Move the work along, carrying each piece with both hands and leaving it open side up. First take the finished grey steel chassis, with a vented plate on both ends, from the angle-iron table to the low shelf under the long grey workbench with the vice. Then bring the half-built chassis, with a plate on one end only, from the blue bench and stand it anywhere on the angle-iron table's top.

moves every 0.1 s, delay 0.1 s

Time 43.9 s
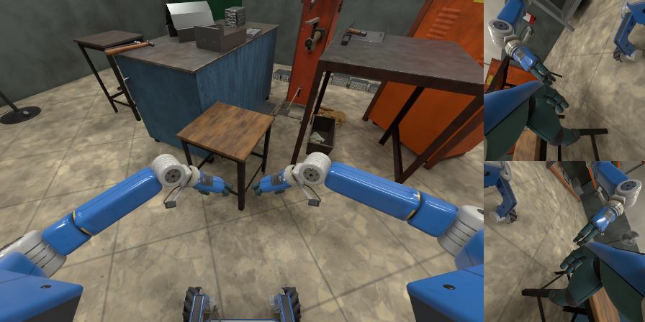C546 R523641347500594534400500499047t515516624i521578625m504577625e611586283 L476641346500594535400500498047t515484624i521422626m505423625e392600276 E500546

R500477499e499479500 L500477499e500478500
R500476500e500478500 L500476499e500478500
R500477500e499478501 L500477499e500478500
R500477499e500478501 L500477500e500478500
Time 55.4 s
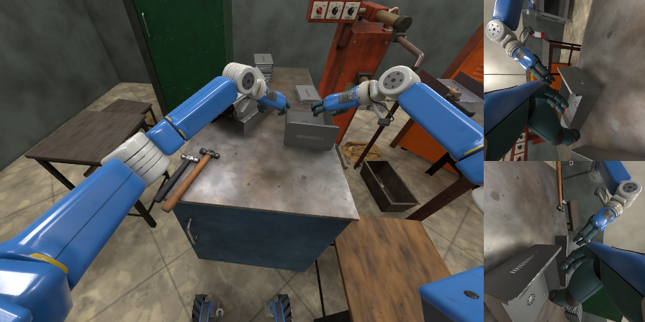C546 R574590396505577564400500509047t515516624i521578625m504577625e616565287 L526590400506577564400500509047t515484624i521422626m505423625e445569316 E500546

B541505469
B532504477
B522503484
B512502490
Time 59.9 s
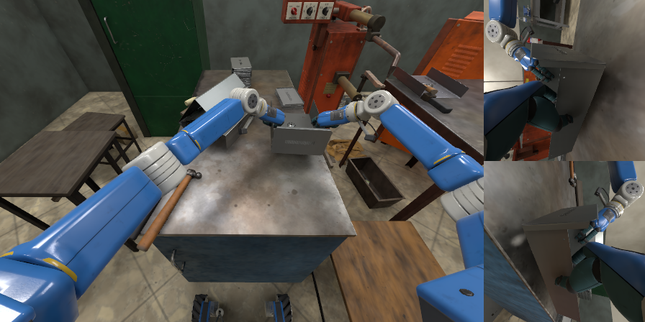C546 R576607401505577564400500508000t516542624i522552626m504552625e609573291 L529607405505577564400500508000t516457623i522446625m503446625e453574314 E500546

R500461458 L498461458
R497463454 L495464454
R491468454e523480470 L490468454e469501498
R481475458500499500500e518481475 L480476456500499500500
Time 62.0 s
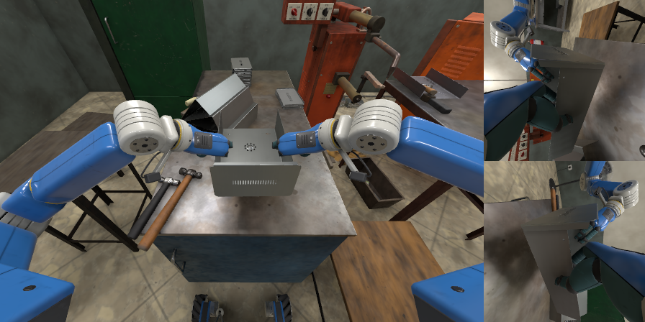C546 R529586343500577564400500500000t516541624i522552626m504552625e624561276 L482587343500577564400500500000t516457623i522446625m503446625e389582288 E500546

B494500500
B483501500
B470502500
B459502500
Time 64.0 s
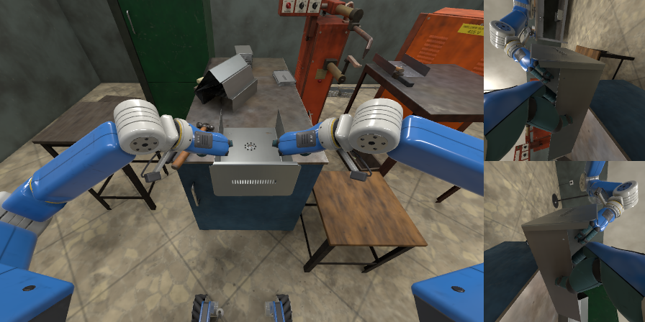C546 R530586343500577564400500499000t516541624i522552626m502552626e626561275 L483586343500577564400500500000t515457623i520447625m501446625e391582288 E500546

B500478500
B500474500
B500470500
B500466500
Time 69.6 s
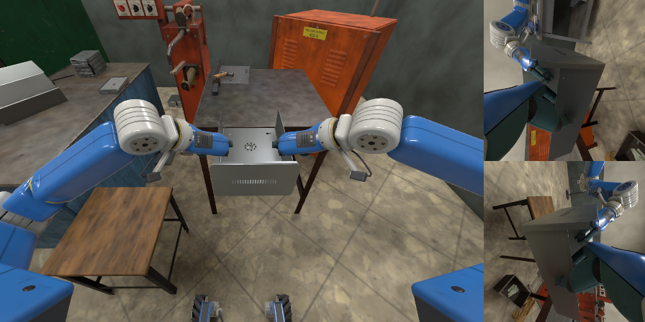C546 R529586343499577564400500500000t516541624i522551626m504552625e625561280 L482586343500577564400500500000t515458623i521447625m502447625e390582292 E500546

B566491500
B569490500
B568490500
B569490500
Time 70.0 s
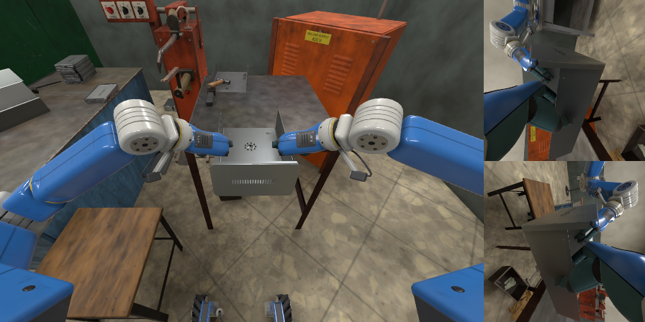C546 R529586343499577564400500499000t516541624i522551626m504552625e625561280 L482586343500577564400500500000t515458623i521447625m502447625e390582292 E500546

B566491500
B562491500
B559492500
B554493500
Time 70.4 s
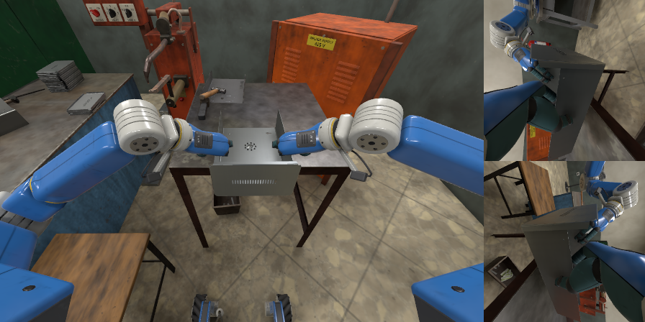C546 R529586343499577564400500499000t516541624i522551626m504552625e625561279 L482586343500577564400500500000t515458623i521447625m502447625e390582291 E500546

B548493500
Lm503515491 B542494500
B534495500
Lm502514492 B525496500
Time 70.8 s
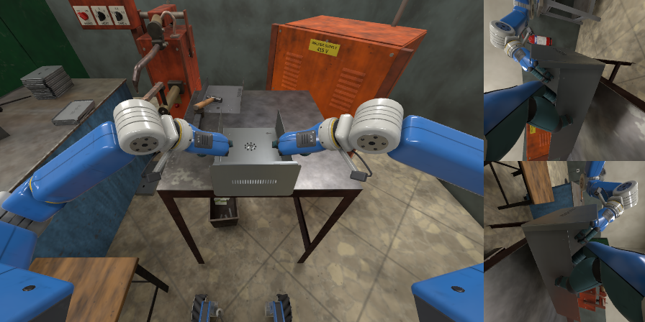C546 R529586343499577564400500499000t516541624i522551626m504552625e625561277 L482586342500577564400500500000t515458623i521447625m504447625e389582289 E500546

Lm500511494 B516498500
Lm498509496 B508499500
Lt503470484m496507497
Lm498510495
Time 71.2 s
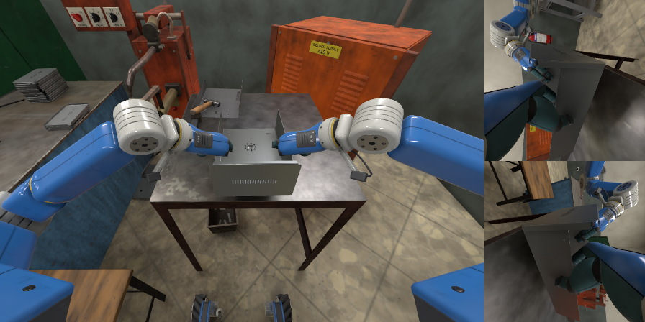C546 R529586343499577564400500499000t516541624i522551626m504552625e624561275 L482586342500577564400500500000t516458623i521447625m507447625e389582287 E500546

Lm500512494
hold
hold
R501499504 L501499504
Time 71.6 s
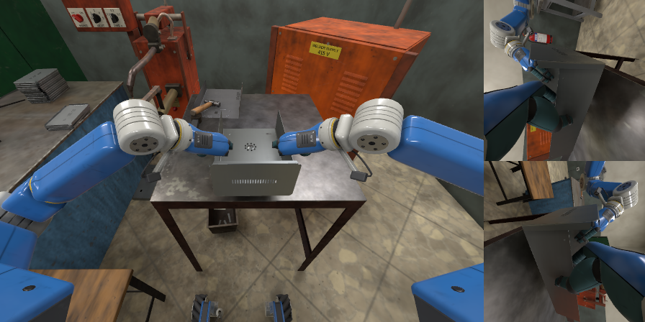C546 R529586343499577564400500500000t516541624i522551626m504552625e625561276 L482586343500577564400500500000t515457623i521447625m506446625e389582288 E500546

R502501511 L502501510t505471484m498511494
R505505521 L504505521
R507508530 L506508530
R508511535 L508511535m501513493
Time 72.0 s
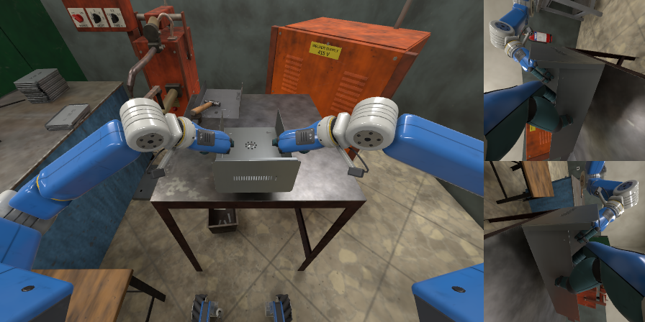C546 R531588349500577564400500500000t516541624i522551626m504552625e623564278 L484588349500577564400500500000t515458623i521447625m503447625e392583291 E500546

R508512535 L507512535
R506514527 L506515527
R504516518 L504517518
R502517508 L502518508
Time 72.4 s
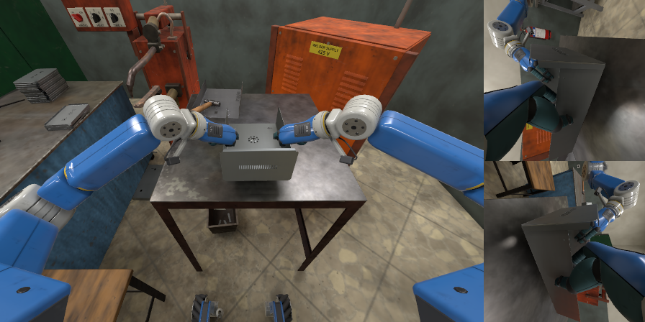C546 R533594361500577564400500500000t516541624i522551626m504552625e620567281 L486594361500577564400500500000t515458623i521447625m504447625e397584293 E500546

R501516501 L500515502
R500513498 L499513498
R500509498 L499509498
R499504498 L499505498
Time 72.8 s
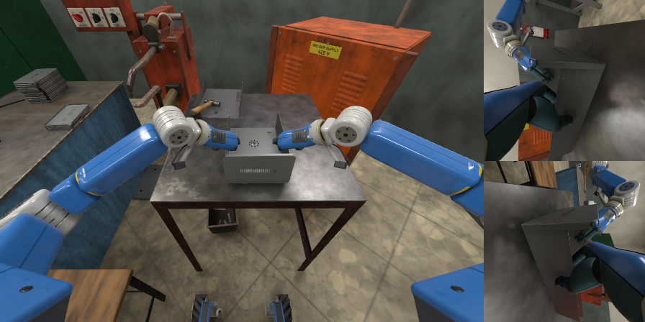C546 R534602364500577564400500500000t515541624i522551626m504552625e619571281 L487602364500577564400500500000t515458623i521447625m504447625e398588292 E500546

R500504498 L499504498
L499504499
hold
hold
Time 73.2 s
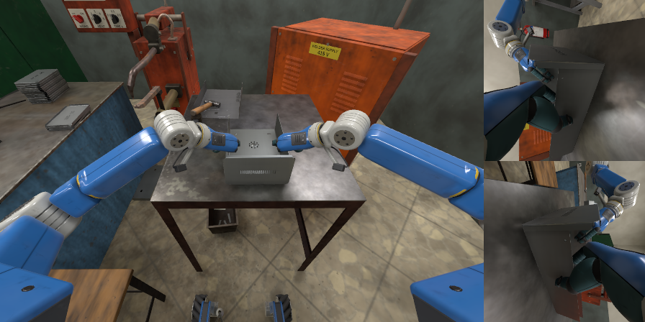C546 R534602365499576565400500500000t515541624i522551626m504551625e619572282 L487603364500576565400500500000t515458623i521447624m504447625e398589293 E500546

Rt502517493i498487494m501494497 Lt503484494i499512495m500506497
R500503500t500499500i500499500m500499500 L499503500t501500500i500501500m500501500
R500501499t500498500i500502500m500502500 L499501499t500502500i500498500m500498500
R500499499t500496500i501505500m499504500 L499500499t500504500i500496500m500496500
R500497499t500490500i500512499m500510500 L499498499t500511500i500489500m500490500
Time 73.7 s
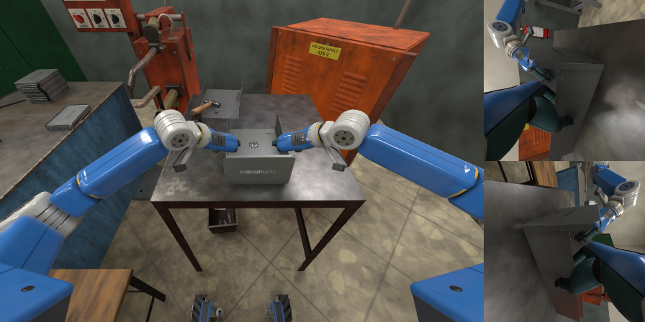C546 R534603364500577564400500500000t514538624i521552626m504554625e619571282 L487603364500576564400500500001t514460624i521445625m504444625e398589292 E500546

R500494498t501476500i501529499m500522500 L500494498t501525500i500479499m500476499
R500487495t501479500i500528497m500517500 L500487495t501522501i500478500m500480500
R500480493t500486500i500517498m500516500 L500480493i500486500
R499472491i499504500 L500472491t500505500
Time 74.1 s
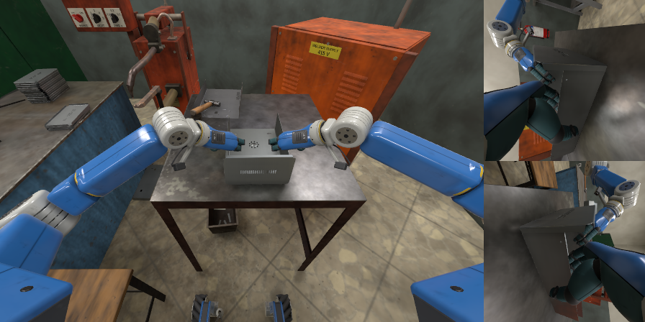C546 R534598363500577564400500500045t515516624i522579624m504573625e620569281 L487599362500577564400500500045t515483624i521423625m504423625e397587293 E500546

R499466490 L500466489
R499464488 L500464488
R500464488i500499500 L500463488
R500464484 L500464485
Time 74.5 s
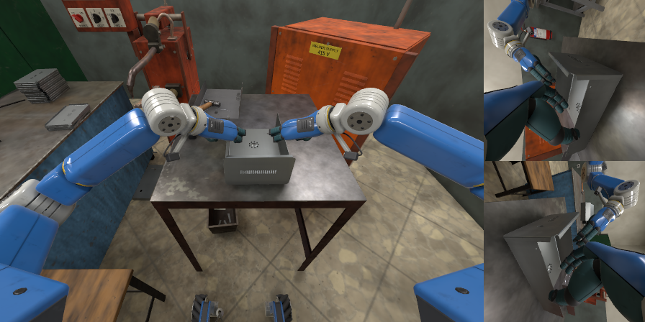C546 R534587359500577564400500500048t515515624i521578626m504578625e621564281 L487587359500577564400500500046t515484624i521422625m504422625e397582295 E500546

R500464480 L499465480
R500466471 L499466471
R499468465 L500468465e498486504
R499474468 L500474468e499491503
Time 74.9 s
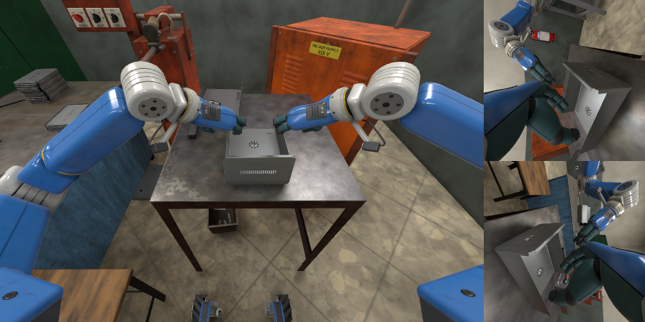C546 R534573350500577564400500500048t515515624i521578625m504578625e624557279 L487573350500576564400500500046t515484624i521422625m504422625e395575298 E500546

R500481476 L500481476
R500490487 L499490487
L500496495
hold
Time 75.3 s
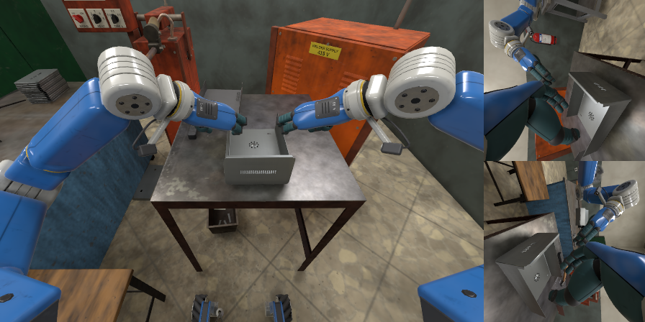C546 R534567342500577564400500500048t515515624i521578625m504578625e626551275 L487567341500577564400500500046t515484624i521422625m504422625e395571299 E500546

hold
hold
hold
hold
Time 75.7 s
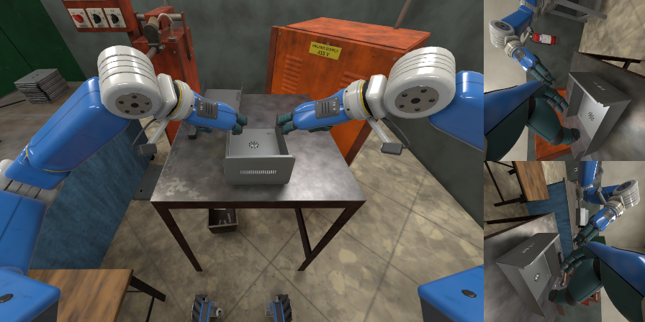C546 R534567342500577564400500500048t515515624i521578625m504578625e626551274 L487567342500577564400500500046t515484624i521422625m504422625e395571299 E500546

L500499499
hold
hold
hold
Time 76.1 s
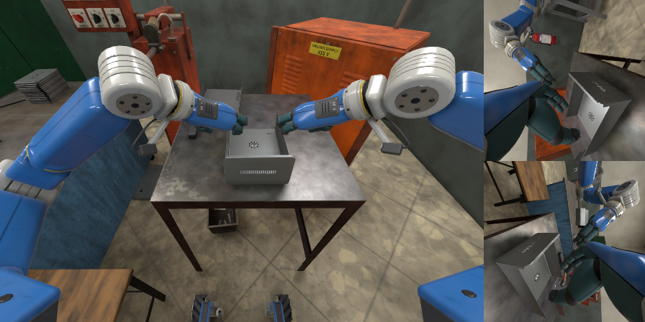C546 R534567342500577564400500500048t515515624i521578625m504578625e626551274 L487567342500577564400500500046t515484624i521422625m504422625e395571299 E500546

done
